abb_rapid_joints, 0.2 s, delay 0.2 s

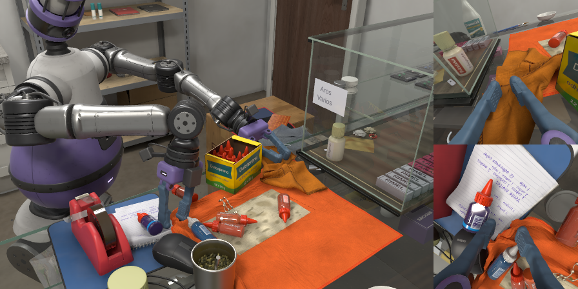R joints 117 45 -119 60 -81 101 -142, 564 -489 23, -12 -23 -97, 47 84 -26, 35. L joints 89 -19 -95 27 -125 18 41, 757 -193 20, 79 -54 -28, -56 -83 0, 16. Torso joints 114. Camera 806 -1128 564, -20 85 -48, 97 22 -1
T_ROB_R: MoveAbsJ [117.3,45.0,-119.1,59.8,-81.1,101.1,-141.9], vmax, fine, tool0;
T_ROB_R: g_MoveTo 35.1;
T_ROB_L: MoveAbsJ [89.1,-19.0,-95.5,26.8,-124.8,17.6,40.9], vmax, fine, tool0;
T_ROB_L: g_MoveTo 16.0;
Set_torso [114.0];

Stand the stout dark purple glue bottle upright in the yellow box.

T_ROB_R: MoveAbsJ [116.4,45.0,-119.5,59.6,-81.2,100.7,-142.2], vmax, fine, tool0;
T_ROB_R: g_MoveTo 35.4;
T_ROB_L: MoveAbsJ [88.7,-19.9,-95.3,24.8,-122.0,17.4,37.7], vmax, fine, tool0;
